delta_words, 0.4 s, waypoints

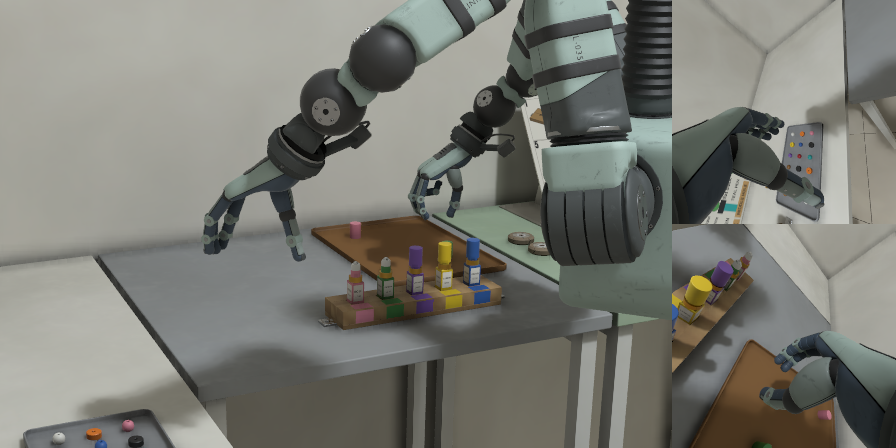R 175 526 1829, 1 100 0, -99 1 -16, 31, tips 12 18 104, 20 61 105, 6 61 105, -8 34 56. L -86 391 1210, 0 100 0, 92 0 -38, 81, tips 13 10 103, 18 -89 104, 3 -89 105, -11 -90 102. Base. Camera 1444, 0 29 96, 100 0 0

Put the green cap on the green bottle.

R right 28 down 42 away 96 ccw 1 open 1t500499500i500500500m500500500r500500500 L away 1 B500500500
